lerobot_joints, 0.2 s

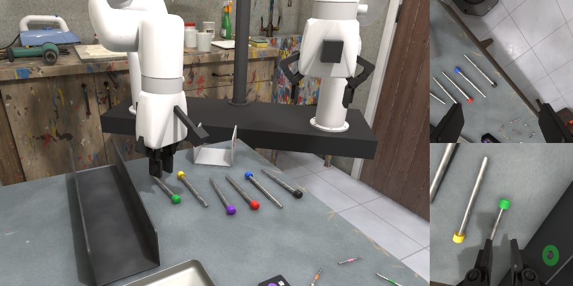R joints -3 35 37 100 -32 52 -17, 588 -67 72, 9 -4 -100, 90 -42 10, 22. L joints 90 -23 -70 125 -24 65 -148, 479 236 197, 0 0 -100, 0 100 0, 89. Camera 1121 154 389, -88 -18 -43, -21 98 1
{"right_j1.pos": -3.2, "right_j2.pos": 35.3, "right_j3.pos": 37.0, "right_j4.pos": 99.7, "right_j5.pos": -32.1, "right_j6.pos": 52.1, "right_j7.pos": -16.9, "right_grip.pos": 25, "left_j1.pos": 89.5, "left_j2.pos": -23.0, "left_j3.pos": -70.0, "left_j4.pos": 125.3, "left_j5.pos": -23.9, "left_j6.pos": 65.1, "left_j7.pos": -148.2, "left_grip.pos": 100}

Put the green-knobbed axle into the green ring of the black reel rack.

{"right_j1.pos": 2.8, "right_j2.pos": 36.7, "right_j3.pos": 32.5, "right_j4.pos": 96.6, "right_j5.pos": -32.1, "right_j6.pos": 53.7, "right_j7.pos": 0.8, "right_grip.pos": 26, "left_j1.pos": 89.5, "left_j2.pos": -23.0, "left_j3.pos": -70.0, "left_j4.pos": 125.3, "left_j5.pos": -23.9, "left_j6.pos": 65.0, "left_j7.pos": -148.3, "left_grip.pos": 100}
